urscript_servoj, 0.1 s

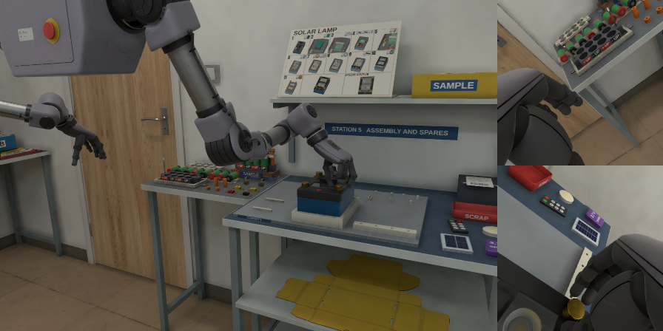R joints 13 15 81 -22 -93 86, 461 -488 130, -1 0 -100, -1 -100 0, 26, tips 15 26 124, 22 68 125, 5 67 125, -11 40 65, -27 37 59. L joints -53 52 136 1 -46 51, 275 360 178, 0 0 -100, -100 0 0, 96, tips 15 12 123, 26 -105 124, 5 -106 125, -16 -106 122, -40 -102 103. Torso joints 569. Base. Camera -596 -771 451, 85 47 -23, 48 -88 -3
servoj([0.2262, 0.2635, 1.4118, -0.3911, -1.6162, 1.5005]) # right
rq_move(185) # right
set_thumb([0.015, 0.026, 0.124]) # right
set_index([0.022, 0.068, 0.125]) # right
set_middle([0.005, 0.067, 0.125]) # right
set_ring([-0.011, 0.040, 0.065]) # right
set_little([-0.027, 0.037, 0.059]) # right
servoj([-0.9177, 0.8995, 2.3688, 0.0093, -0.8026, 0.8933]) # left
rq_move(0) # left
set_thumb([0.015, 0.012, 0.123]) # left
set_index([0.026, -0.105, 0.124]) # left
set_middle([0.005, -0.106, 0.125]) # left
set_ring([-0.016, -0.106, 0.122]) # left
set_little([-0.040, -0.102, 0.103]) # left
set_torso([0.569])
set_base([0.000, 0.000, 0.0000])

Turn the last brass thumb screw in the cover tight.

servoj([0.0698, 0.3484, 1.5937, -0.2371, -1.3738, 1.1491]) # right
rq_move(184) # right
set_ring([-0.011, 0.040, 0.066]) # right
servoj([-0.9156, 0.8948, 2.3691, 0.0101, -0.8041, 0.8878]) # left
